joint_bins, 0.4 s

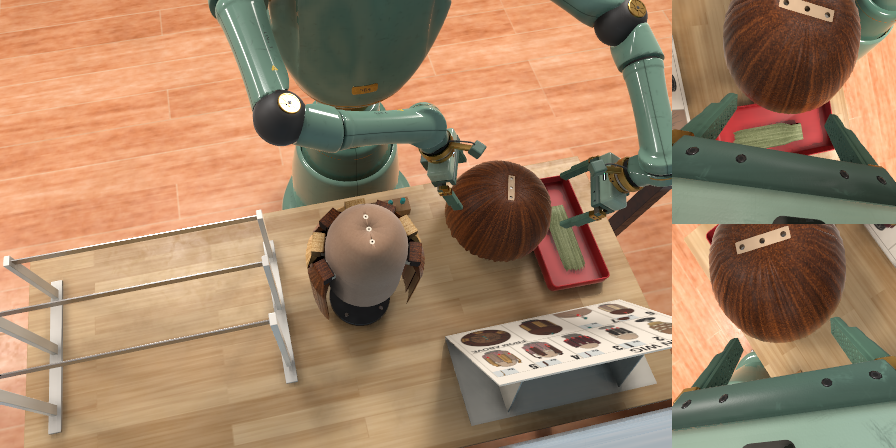R joints 89 -2 -112 94 -134 52 29, 394 157 179, 19 46 -87, 93 -37 0, 110. L joints 67 55 -72 64 140 -104 -76, 482 375 178, -19 -47 -86, -92 38 0, 110. Torso joints 358. Base. Camera 920 -231 1205, -42 9 -90, 20 98 0

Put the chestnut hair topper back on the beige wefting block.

97 128 114 110 100 113 139 255 109 101 133 77 113 142 85 255 127 128 128 128
